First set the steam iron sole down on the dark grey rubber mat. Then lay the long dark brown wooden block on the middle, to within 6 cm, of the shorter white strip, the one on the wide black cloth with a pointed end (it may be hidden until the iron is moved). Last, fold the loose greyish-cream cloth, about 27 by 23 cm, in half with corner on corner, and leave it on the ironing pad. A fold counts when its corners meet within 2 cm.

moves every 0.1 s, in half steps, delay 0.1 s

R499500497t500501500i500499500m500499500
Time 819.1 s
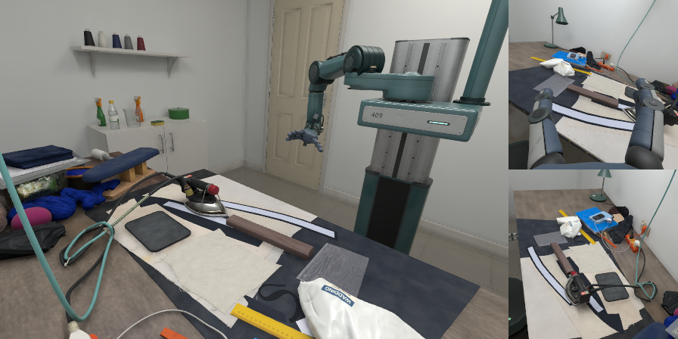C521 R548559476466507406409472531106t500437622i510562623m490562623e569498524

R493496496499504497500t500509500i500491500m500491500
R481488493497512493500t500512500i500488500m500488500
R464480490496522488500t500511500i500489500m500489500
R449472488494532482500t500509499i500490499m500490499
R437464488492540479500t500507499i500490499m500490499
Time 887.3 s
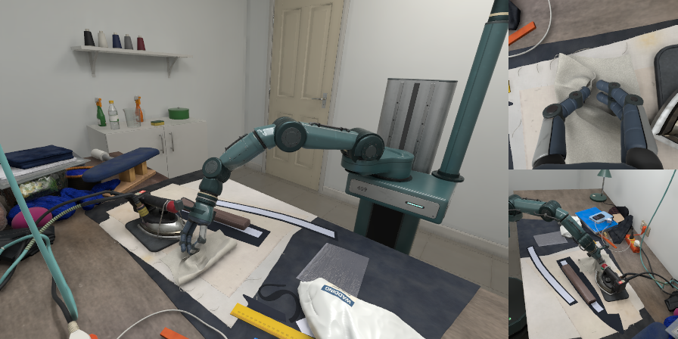C521 R460613390473580446428521566008t500488622i510511623m490511623e525540428

hold
hold
R505498499t500504500i500496500m500496500
R508496495
R509496494t500505500i500496500
R508496495t500505500i500496500m500496500
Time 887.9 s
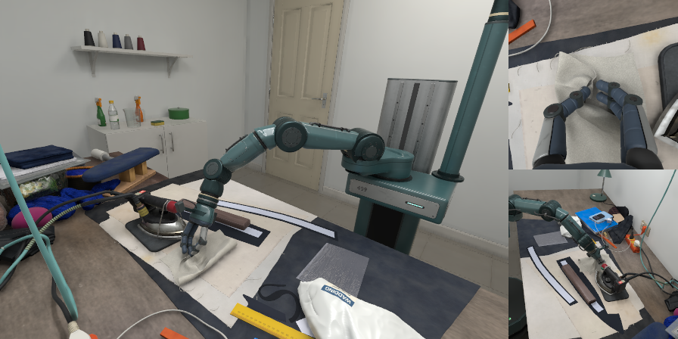C521 R460614389474580446428521566005t500490622i510510623m490509623e525540427

R505496499t500504500i500496500m500496500
Rt500505500i500496500m500496500
Rt500505500i500495500m500496500
Rt500505500i500495500m500495500
Rt500505500i500495500m500495500
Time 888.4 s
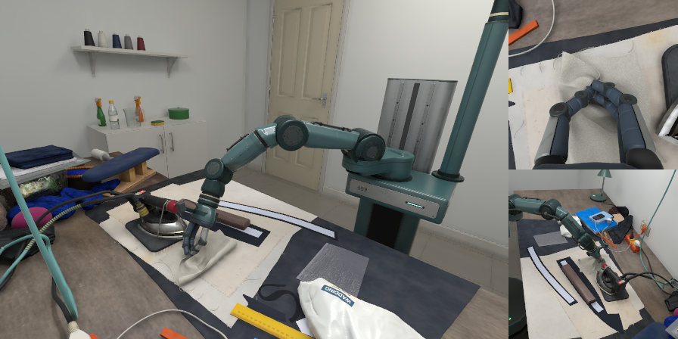C521 R461614389473580446428521566000t500495622i510505623m490506623e526539426

Ri500495499m500494499
Rt500505497i500496498m500496498
Rt500510495i500493496m500492496
Rt500512494i500491496m500491496
hold
R502496501499498502500
R500488500502494504500
R497478501505490508500
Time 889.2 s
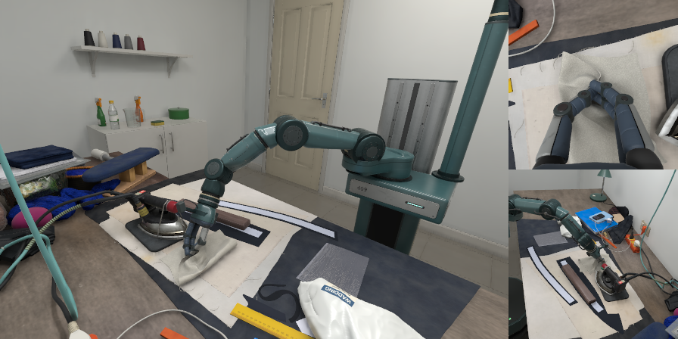C521 R461613389474580446427521566000t500499623i510502624m490503624e526539427

R493466500504484512500
R489460498505478515500
R487458494507476516500
R486462492508476517500
R486466489507476519500
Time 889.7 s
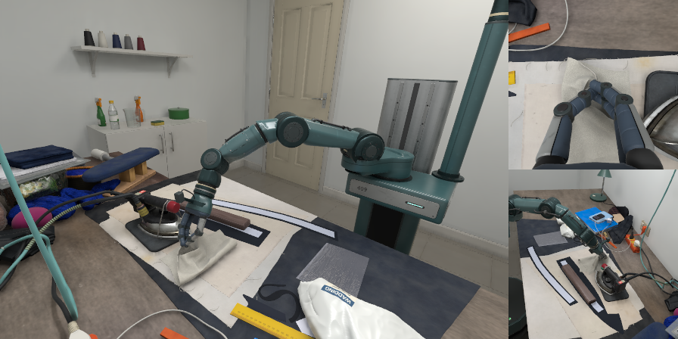C521 R458605388474580446416509554000t500499623i510502624m490503624e526536427

R486472489507478516500
R491480492504484512500
R494486494502490508500
R498492499
hold
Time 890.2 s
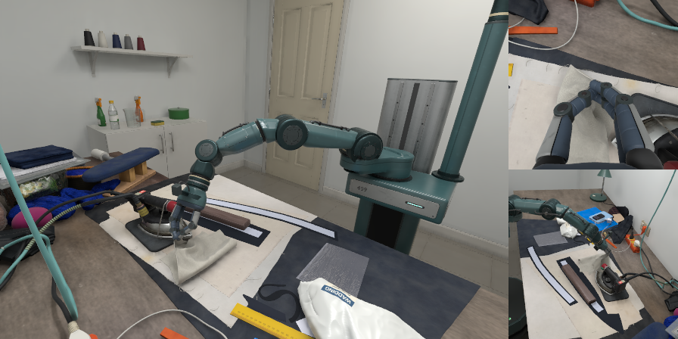C521 R455598385473579445408495538000t500499623i510502624m490503624e525539427

hold
hold
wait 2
R499500497501502505500
R493500493504504509500
R486502492505506515500
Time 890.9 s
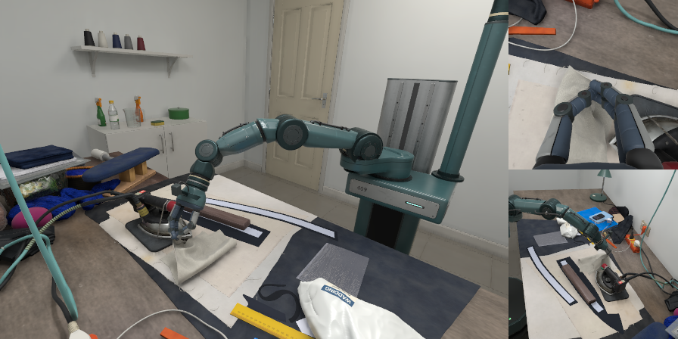C521 R454598385470579446408492539000t500499623i510502624m490503624e525538426

R481504489506508518500
R480504488507510519500
R482504487507508519500
R486502492504506516500
R491502495503504511500
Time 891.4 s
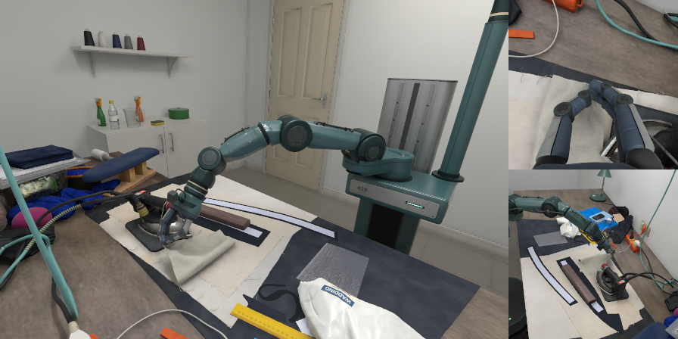C521 R448600382456576453413477544000t500499623i510502624m490503624e527538421

R497500498501504505500
R500498500
hold
hold
R497508505499504502500
R489520510498512503500
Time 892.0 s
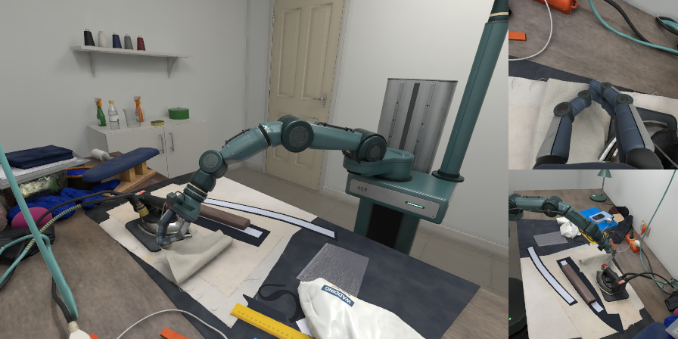C521 R447600381451574455416472546000t500499623i510502624m490503624e527538420

R483528513497516505500
R482530515497518505500
R486532515498516503500
R492532514498510503500
R498530511499506502500
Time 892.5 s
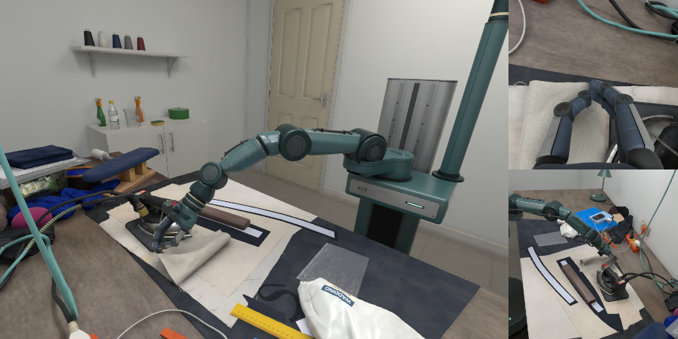C521 R442608385442572460424471558000t500499623i510502624m490503624e526545420

R503526511
R504524509
R504520509
R506512506
hold
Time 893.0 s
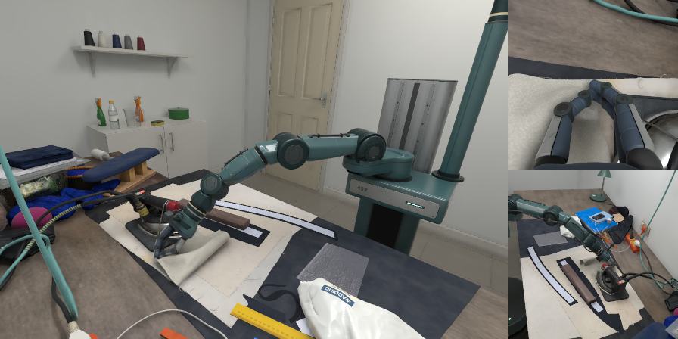C521 R441616387441571462425470560000t500499623i510502624m490503624e526550421

hold
hold
R500496504
R496494507t500505497i500496498m500496497
R493494507t500493499i500506499m500506499
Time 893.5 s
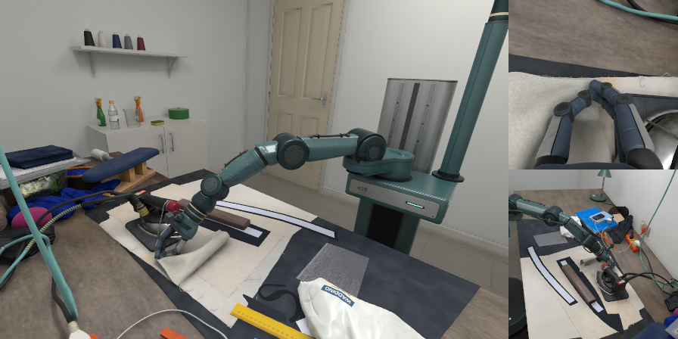C521 R441616388441571462425470560000t500499623i510502624m490503624e526551421

R496494507t500483499i500515499m500514499
R498494508t500481500i500515499m500516499
Rt500482500m500516500
R503498499t500492500m500507500
Rt500498500
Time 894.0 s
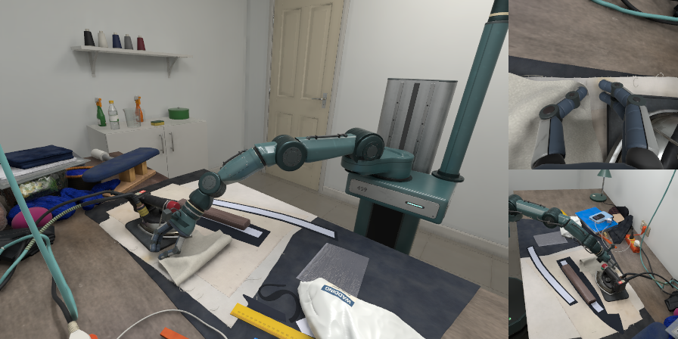C521 R439615389441571462425470560019t500482622i510516623m490516623e525552423

hold
hold
hold
hold
R502482501t500493500i500507500m500507500
R503464502t500487500i500513500m500513500
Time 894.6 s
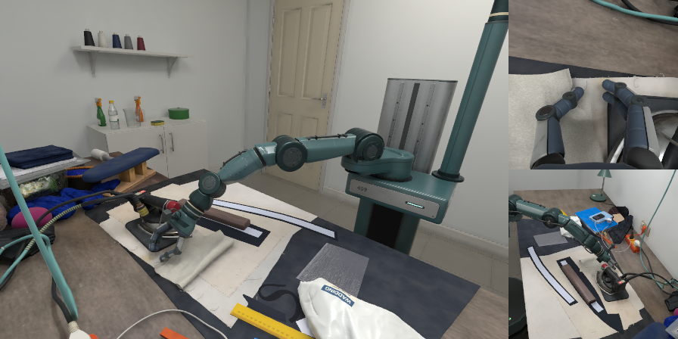C521 R440615389441571462425470560024t500480622i510518623m490519623e525553423

R514446504501502498500
R528436508501504494500m500508500
R553442516501506487500i500504500
R575454523503506480500
R586462524504506479500
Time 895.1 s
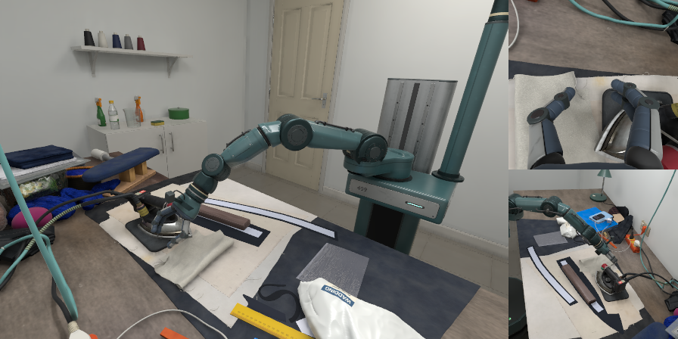C521 R445602391444574464426474562049t500468622i510530623m490531623e528534422

R589470526502508478500
R591480532504508479500
R590492534504508479500
R582500531504506482500
R571502529505506484500
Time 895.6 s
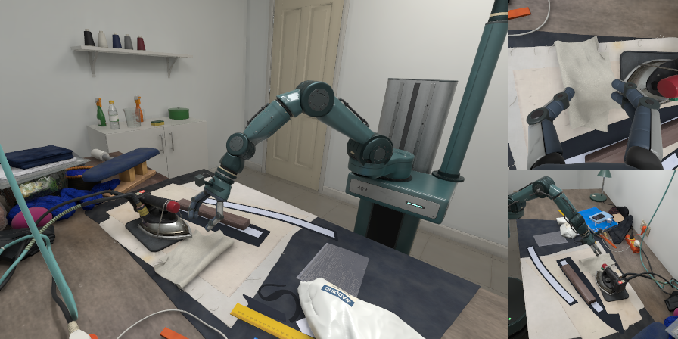C521 R469595399456585469427486566050t500467622i510531623m490531623e540513423

R554504523503504488500
R537504516501502491500
R520502510
R507500504
hold
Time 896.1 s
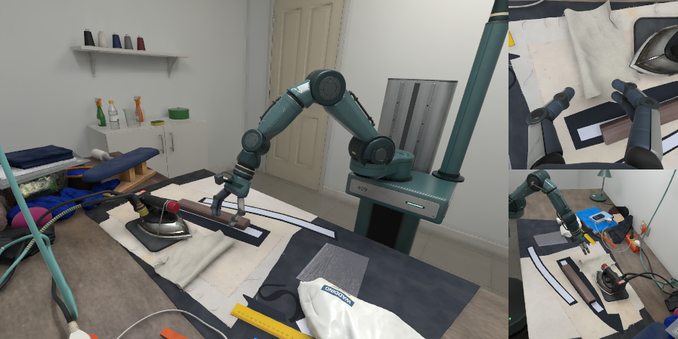C521 R482596404463589472428492569050t500467622i510531623m490531623e546507424

hold
hold
hold
R501500503
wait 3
R498500503504496500500t500502500i500498500m500498500
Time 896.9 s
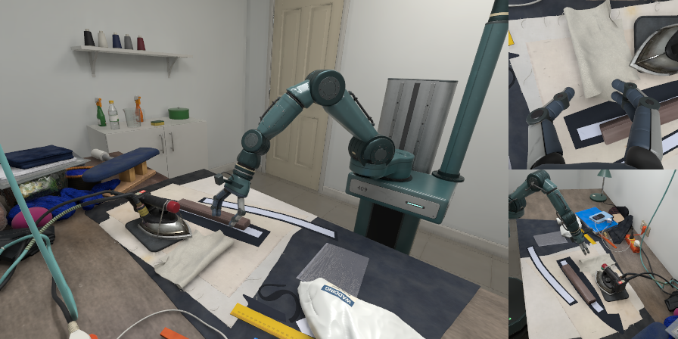C521 R482596404464589472428492569050t500467622i510531623m490531623e546507424

R493502507512490500500t500505500i500495500m500495500
R488506512517484499500
R484508514522480499500t500505500i500495500m500495500
R481510516529476499500t500505500i500495500m500495500
R478510517532472498500i500495500m500495500
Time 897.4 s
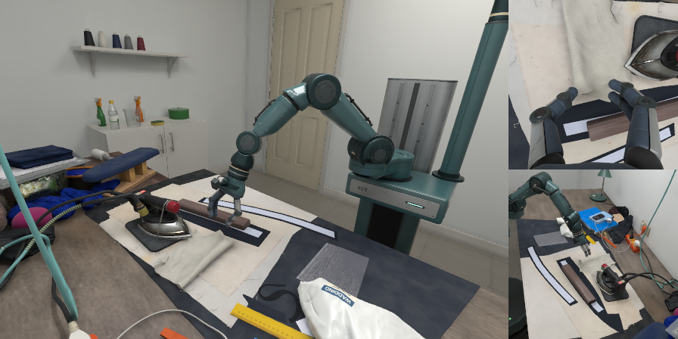C521 R478598407467593481419483556040t500472622i510526623m490527623e543510424

R478512517533470499500t500504500i500495500m500495500
R479512520533470499500t500504500i500495500m500495500
R479510520532470498500t500504500i500495500m500495500
R479512520532470498500t500504500i500495500m500495500
R480512521533470499500t500504500i500495500m500495500
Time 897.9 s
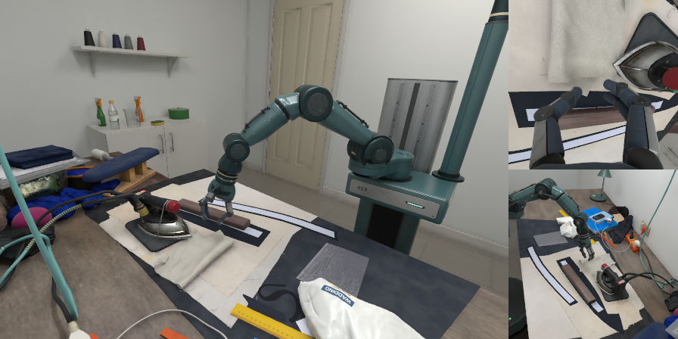C521 R472602412472596502407472524027t500478622i510519623m490520623e538517420

R480512518532470501500t500504500i500495500m500495500
R480512518532472501500t500504500i500495500m500495500
R480512518532472498500t500504500i500495500m500495500
R481514516529474499500t500504500i500495500m500495500
R483518516526476500500t500504500i500495500m500495500
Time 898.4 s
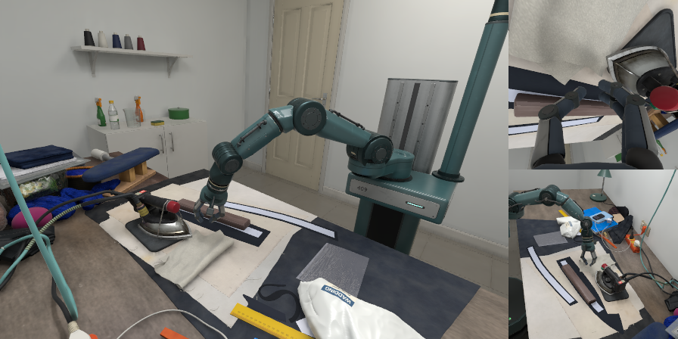C521 R466605417469592523405471488015t500484622i510513623m490513623e534525417

R487522511519484500500t500504500i500495500m500495500
R490528505510490499500t500504500i500495500m500495500
R492530502504494500500t500504500i500495500m500495500
R493528500t500504500i500495500m500495500
R496524500t500504500i500496500m500496500
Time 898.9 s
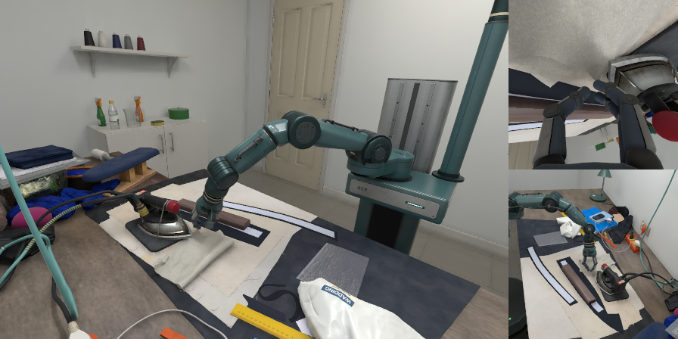C521 R462613419466589531407474473002t500489622i510506623m490506623e531534415

R496522500t500504500m500497500
R498514499t500504500
Rt500504500i500497500m500496500
Rt500504500i500496500m500495500
Rt500505500
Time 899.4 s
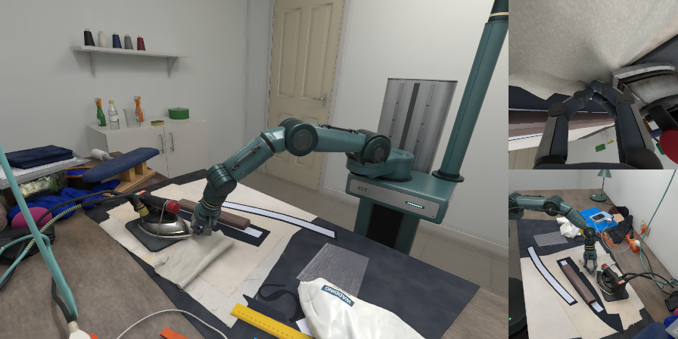C521 R461617419466589531407474473000t500494622i510503624m490503624e529539415

hold
Rt500503499
Rt500507497i500493497m500493497
Rt500512494i500489495m500489495
Rt500515491i500486493m500487493
hold
hold
Rt500513493
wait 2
R503500502
R509502505
R515502509
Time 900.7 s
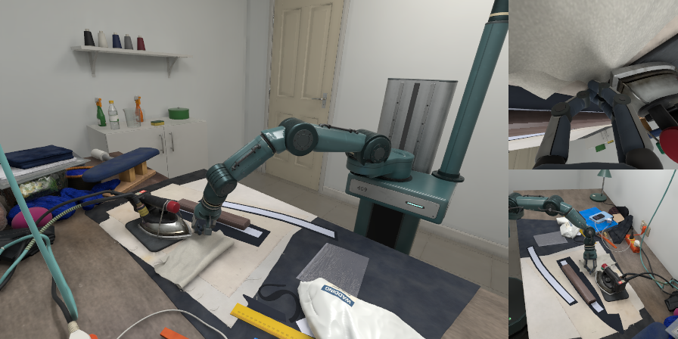C521 R461617419466589531407474474000t500498622i510500623m490499623e529539415

R523502516
R529502522
R532502524
R533502523
R528502519
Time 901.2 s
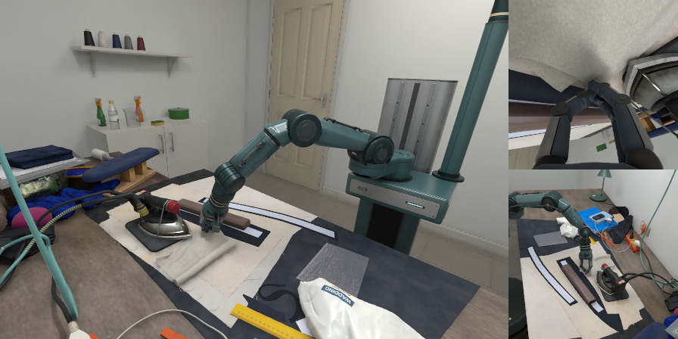C521 R467617423466589530407473474000t500498622i510500623m490499623e532532416

R521502515
R513502510
hold
hold
R502502504
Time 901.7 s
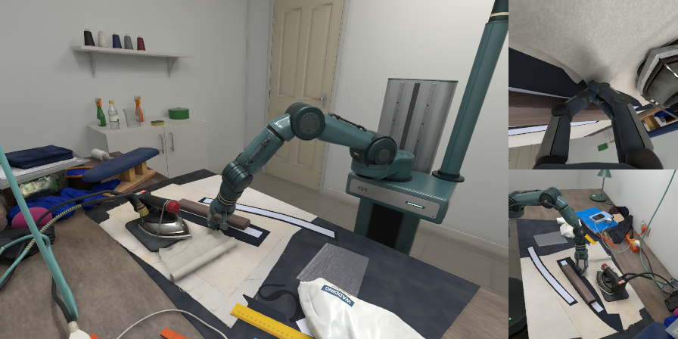C521 R471617426466589530407473474000t500498622i510500623m490499623e533529417

hold
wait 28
R502484501t500510494i500491495m500492495
R502468501498502499500t500496499i500505499m500506499
R504454493493508500500t500479501i500520500m500520500
R509448485484516500500t500473501i500525500m500523500
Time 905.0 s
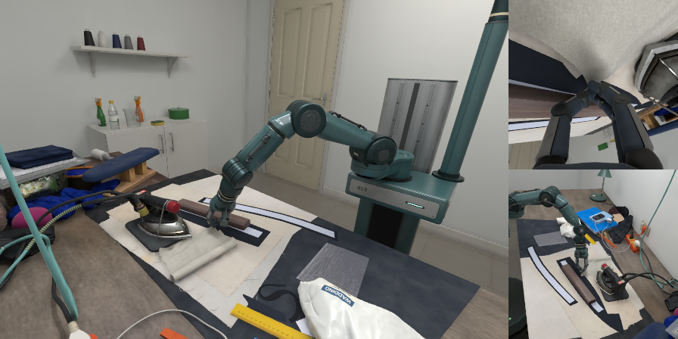C521 R471614426466589530407474474000t500497622i510500623m490500623e534526418

R512458477474522500500i500524501m500525501
R513474471468528502500i500517500m500517500
R514484469467530501500
R515488467465532500500
R515490467465532500500
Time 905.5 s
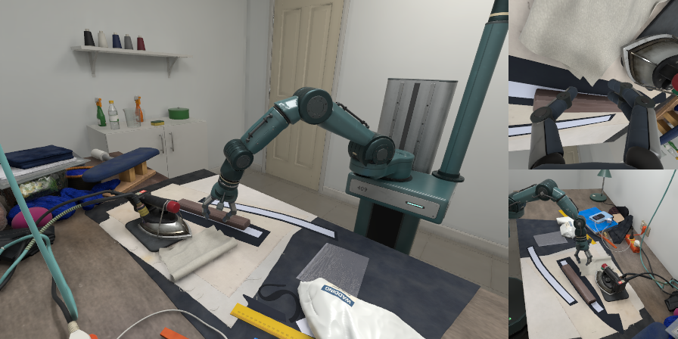C521 R474605419471594515405470502042t500471623i510527623m490527623e538518419

R515490467467530501500
R515490467467530501500
R515490467464532501500
R516492470465532500500
R516492470467530501500
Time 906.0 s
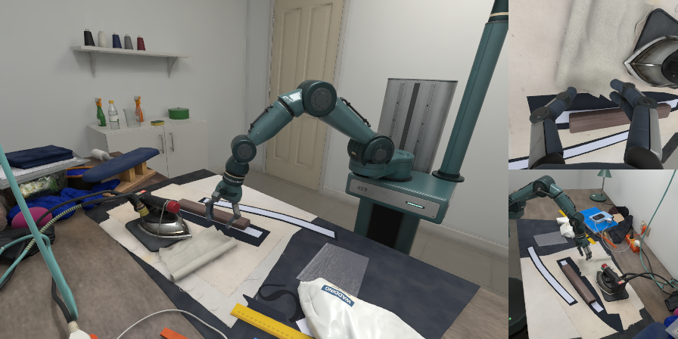C521 R478602409471595492411477540045t500470623i510529623m490529623e540514421

R514494473471524501500
R511494478477520500500
R508494484482516498500
R506496490488510500500
R504498498495506501500
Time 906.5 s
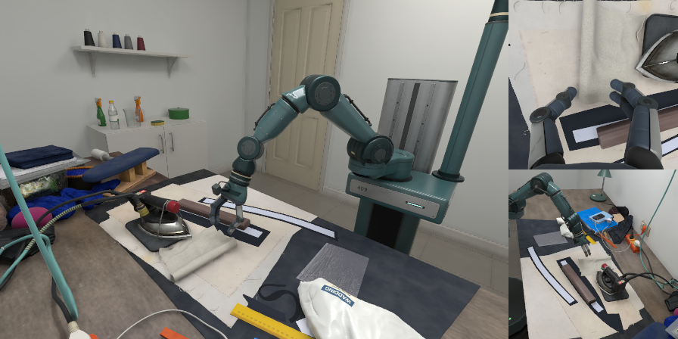C521 R481601402468592476423490563045t500470623i510529623m490529623e542511422

R502498501497502501500
R502498501
hold
R502500501501500498500
R499506497503500495500
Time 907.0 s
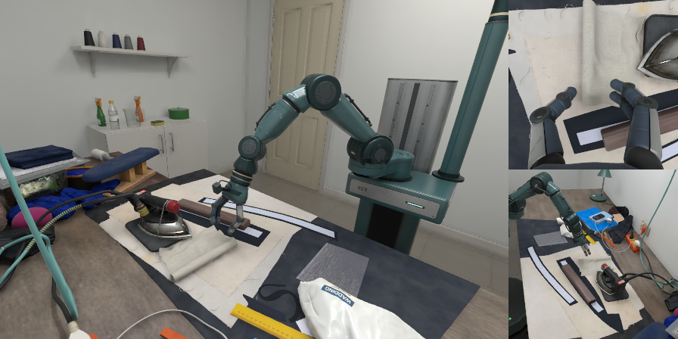C521 R481600401467591474424491565045t500470623i510529623m490529623e543510423

R495512492507502493500
R490520489513506487500
R488528488516508482500
R487536490516508482500
R489540491514506485500
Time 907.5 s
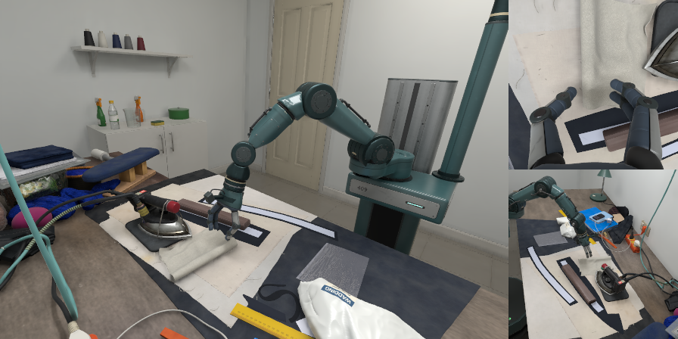C521 R479605399476596483426493567045t500470623i510529623m490529623e539517418

R493538496508504491500
R497532498
R500528500
R501524498500500500500
R501514498
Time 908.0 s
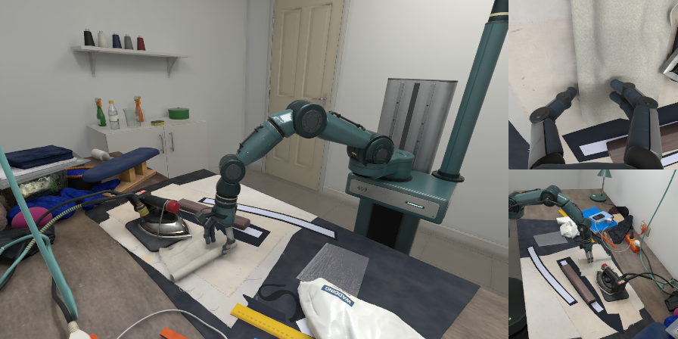C521 R478615398483598491428494569045t500470623i510529623m490529623e533527415

R502504501
hold
hold
R505496496
R510496492
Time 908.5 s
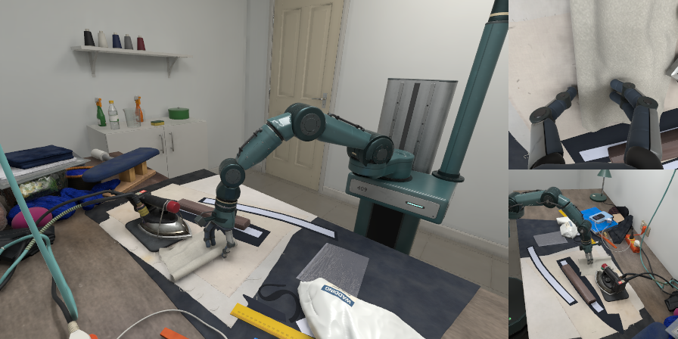C521 R478617398484598491428494569045t500470623i510529623m490529623e533529415

R513498487
R515498483
R517498484
R513498489
R506498494
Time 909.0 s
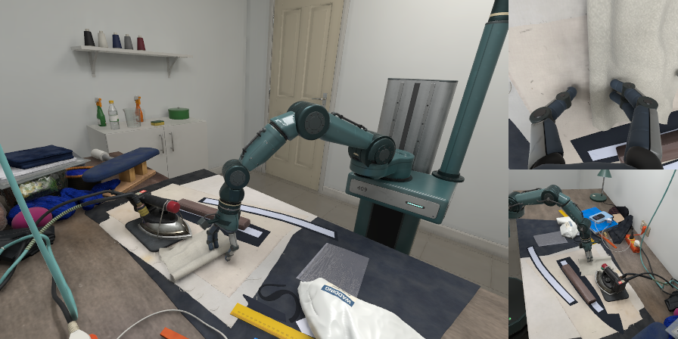C521 R481617394484598491428494569045t500470623i510529623m490529623e535527412

hold
hold
R495492501496502500500
R486484503492504498500
R478488505492504498500
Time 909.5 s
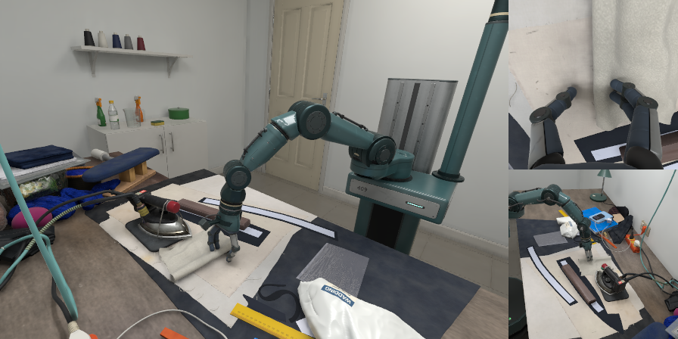C521 R481616393484598490428495569045t500470623i510529623m490529623e535527412

R474496505494504499500
R476504502
R480508502
R490504501
R497500501
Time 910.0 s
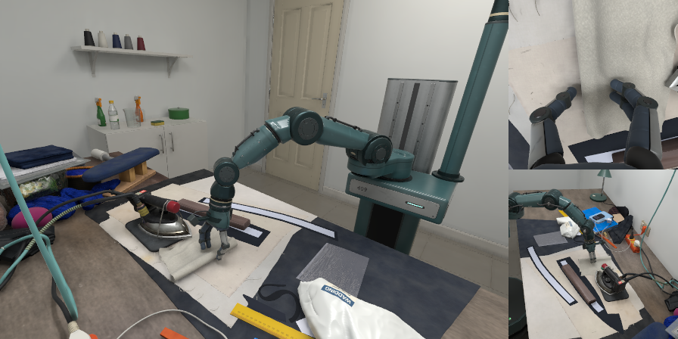C521 R474616393485598486430499571045t500470623i510529623m490529623e531532415

hold
hold
R501498503t500505500i500496500m500496500
R500498504t500513500i500488500m500488500
R499498506i500488500m500488500
R497498505t500511500i500488500m500488500
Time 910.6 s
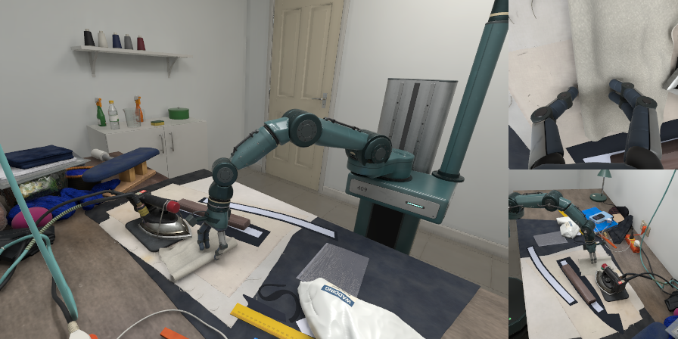C521 R473616394485598486430499571038t500474623i510526623m490526623e531533415

R498498503t500505498i500497499m500497499
R500498504t500503500i500497500m500497500
R498498503t500504499i500497499m500498499
R498498503t500507498i500494499m500494499
Rt500511495i500491497m500492497
